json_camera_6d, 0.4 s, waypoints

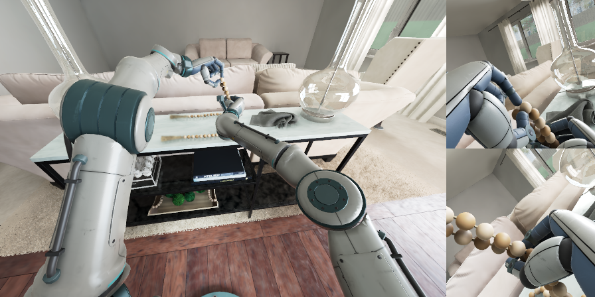R 21 -221 667, -44 -50 75, 88 -38 27, 0, tips 21 42 121, 21 54 121, 4 52 121, -12 52 118, -27 56 107. L -5 -265 584, 65 47 59, -48 86 -17, 0, tips 18 -34 104, 19 -60 105, 7 -32 70, -8 -28 64, -17 -31 57. Camera 1152, 0 -78 -63
{"right": {"position": [0.021, -0.221, 0.667], "rotation": [-0.152, -0.778, -0.609, 0.884, -0.383, 0.269], "gripper": 0.000, "thumb": [0.021, 0.042, 0.121], "index": [0.021, 0.054, 0.121], "middle": [0.004, 0.052, 0.121], "ring": [-0.012, 0.052, 0.118], "little": [-0.027, 0.056, 0.107]}, "left": {"position": [-0.005, -0.265, 0.584], "rotation": [0.592, 0.175, -0.787, -0.475, 0.864, -0.166], "gripper": 0.000, "thumb": [0.018, -0.034, 0.104], "index": [0.019, -0.060, 0.105], "middle": [0.007, -0.032, 0.070], "ring": [-0.008, -0.028, 0.064], "little": [-0.017, -0.031, 0.057]}}

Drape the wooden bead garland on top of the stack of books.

{"right": {"position": [0.033, -0.243, 0.643], "rotation": [-0.432, -0.715, -0.551, 0.796, -0.589, 0.141], "gripper": 0.000, "thumb": [0.022, 0.043, 0.121], "index": [0.021, 0.052, 0.120], "middle": [0.005, 0.052, 0.121], "ring": [-0.012, 0.052, 0.118], "little": [-0.026, 0.054, 0.107]}, "left": {"position": [-0.080, -0.260, 0.571], "rotation": [0.573, -0.059, -0.817, -0.274, 0.926, -0.259], "gripper": 0.000, "thumb": [0.019, -0.053, 0.092], "index": [0.023, -0.040, 0.089], "middle": [0.007, -0.033, 0.070], "ring": [-0.008, -0.028, 0.064], "little": [-0.016, -0.031, 0.057]}}
